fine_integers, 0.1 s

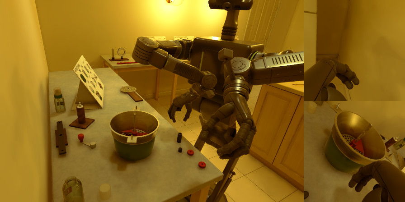R 244 -22 138, 1 -1 -100, 80 -60 1, 37, tips 15 21 124, 24 73 126, 6 73 125, -10 41 65, -22 39 60. L 533 295 331, 74 -20 -64, -26 -97 0, 44, tips 15 -17 124, 24 -76 125, 6 -77 125, -10 -40 66, -22 -40 59. Base. Camera 864 442 584, -62 -66 -43, -75 67 5
24418,-2176,13764,27947,14063,38,3719,1505,2056,12388,2382,7255,12567,606,7293,12529,-1018,4115,6488,-2165,3905,5959,53274,29491,33080,27255,-3519,12752,4416,1494,-1719,12394,2353,-7619,12495,626,-7652,12519,-974,-4038,6616,-2173,-3953,5909,0,0,0

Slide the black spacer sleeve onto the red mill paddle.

23543,-1904,9423,28025,14118,4,3723,1520,2065,12390,2382,7253,12524,603,7312,12501,-1019,4020,6556,-2091,3907,5894,53357,29372,33055,27263,-3541,12755,4402,1501,-1728,12395,2351,-7633,12496,623,-7657,12515,-973,-4032,6558,-2139,-3954,5844,4,6,0
